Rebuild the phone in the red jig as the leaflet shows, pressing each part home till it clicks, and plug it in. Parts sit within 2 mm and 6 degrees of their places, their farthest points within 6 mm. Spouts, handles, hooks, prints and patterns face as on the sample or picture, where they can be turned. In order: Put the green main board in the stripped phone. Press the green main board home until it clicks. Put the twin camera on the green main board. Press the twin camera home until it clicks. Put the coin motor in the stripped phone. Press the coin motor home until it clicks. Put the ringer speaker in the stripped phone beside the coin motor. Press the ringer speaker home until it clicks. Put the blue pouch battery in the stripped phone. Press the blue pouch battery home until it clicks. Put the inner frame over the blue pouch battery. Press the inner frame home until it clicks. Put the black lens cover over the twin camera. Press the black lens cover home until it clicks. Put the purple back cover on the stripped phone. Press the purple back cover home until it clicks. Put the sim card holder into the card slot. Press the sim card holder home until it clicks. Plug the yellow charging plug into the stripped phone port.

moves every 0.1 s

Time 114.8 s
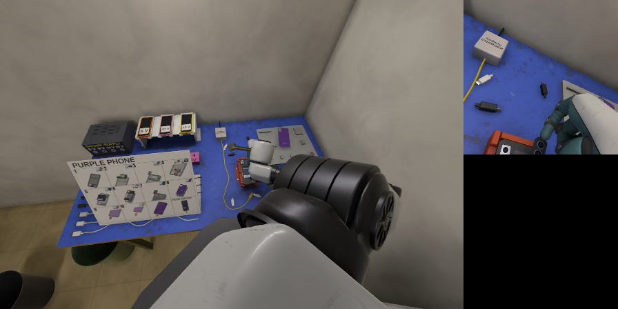C555 R519666361490599500506500600012t518528607i518564608m506545563r490542556l478542551e586604287 E453555

R479512494500481500500
R489512497500491500500
R496509499
hold
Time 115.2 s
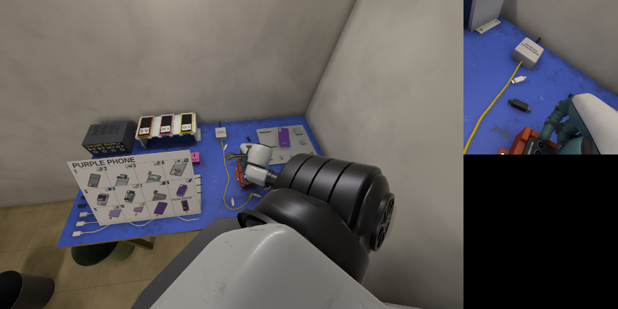C555 R514671359490600499489500599012t518528607i518564608m506545563r490542556l478542551e582610283 E453555

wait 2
R499499500
hold
R499500501
hold
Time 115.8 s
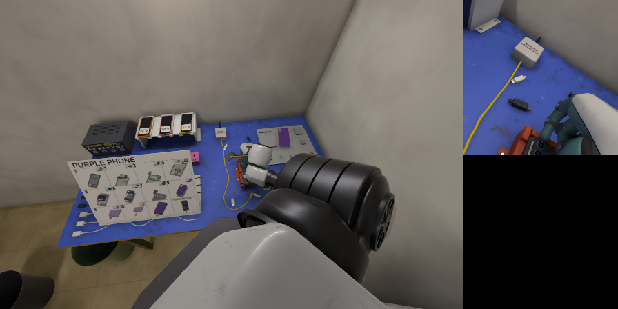C555 R514671359490599499489500599012t518528607i518564608m506545563r490542556l478542551e582610283 E453555

hold
hold
R497501499500499501500
R497503499500499502500
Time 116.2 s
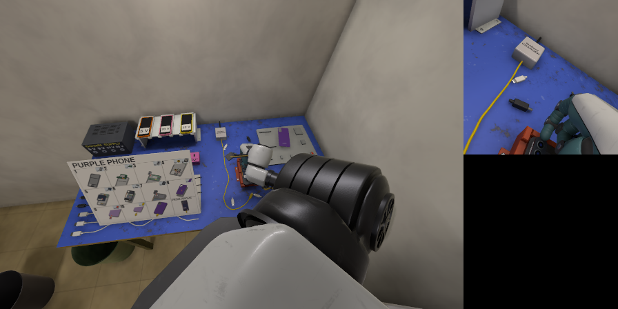C555 R513672359489599498488500599012t518528607i518564608m506545563r490542556l478542551e582610283 E453555

R498504499
R498504500
hold
hold
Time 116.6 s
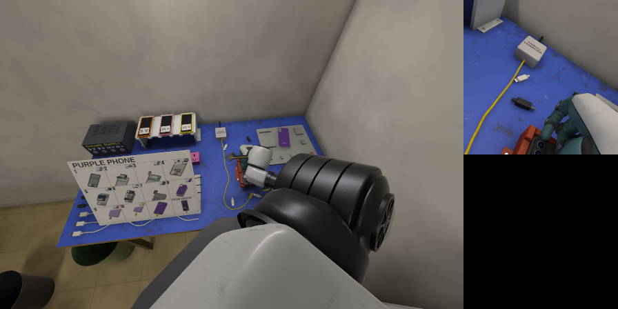C555 R513673359488599498488500599012t518528607i518564608m506545563r490542556l478542551e581611282 E453555

hold
Rt499502499i500497499
Rt499500500i500499500
Rt500498500i500502500
Rt500497500i500503500
